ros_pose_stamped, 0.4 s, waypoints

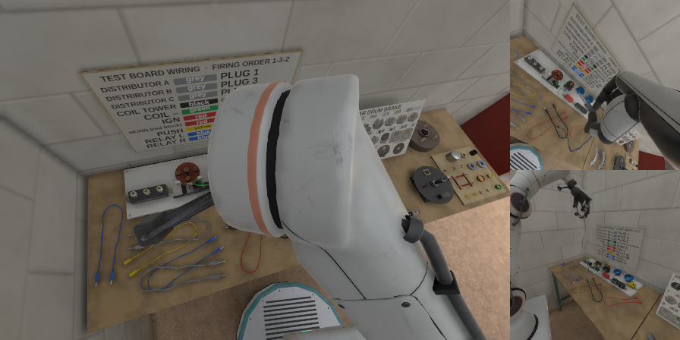R 522 312 605, -8 -23 -97, 97 21 -13, 0, tips 28 50 156, 26 78 157, 10 64 88, -14 61 79, -31 60 71. Base. Camera 360 365 989, 43 -14 -89, -9 -99 11
pose: {position: {x: 0.5219, y: 0.3124, z: 0.6053}, orientation: {x: 0.617, y: 0.777, z: -0.116, w: 0.041}}
gripper: {position: 0.0000}
thumb: {thumb_x: 0.0280, thumb_y: 0.0502, thumb_z: 0.1558}
index: {index_x: 0.0259, index_y: 0.0782, index_z: 0.1574}
middle: {middle_x: 0.0096, middle_y: 0.0641, middle_z: 0.0882}
ring: {ring_x: -0.0142, ring_y: 0.0615, ring_z: 0.0787}
little: {little_x: -0.0315, little_y: 0.0601, little_z: 0.0713}
base: {forward: 0.0000, left: 0.0000, turn_left: 0.000}

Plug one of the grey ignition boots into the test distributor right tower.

pose: {position: {x: 0.5022, y: 0.3420, z: 0.6033}, orientation: {x: 0.487, y: 0.865, z: -0.116, w: 0.040}}
gripper: {position: 0.0002}
thumb: {thumb_x: 0.0286, thumb_y: 0.0647, thumb_z: 0.1482}
index: {index_x: 0.0279, index_y: 0.0672, index_z: 0.1519}
middle: {middle_x: 0.0095, middle_y: 0.0642, middle_z: 0.0891}
ring: {ring_x: -0.0143, ring_y: 0.0616, ring_z: 0.0793}
little: {little_x: -0.0305, little_y: 0.0591, little_z: 0.0722}
base: {forward: -0.0001, left: 0.0001, turn_left: 0.000}
